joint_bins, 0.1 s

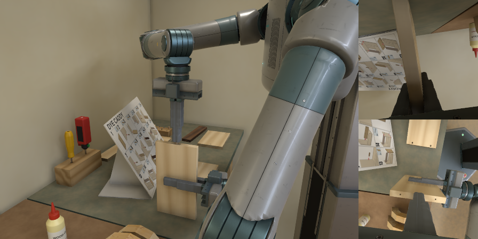R joints 80 6 -91 121 80 -93 -139, 381 70 260, 1 0 -100, -96 27 0, 0. L joints 31 30 -117 113 -74 -94 107, 404 64 119, 96 -27 0, 27 96 0, 15. Torso joints 868. Base. Camera 318 790 538, 7 -95 -30, -100 -8 0

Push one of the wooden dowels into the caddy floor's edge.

127 128 127 127 127 129 127 0 128 128 128 128 128 128 128 0 128 128 128 128
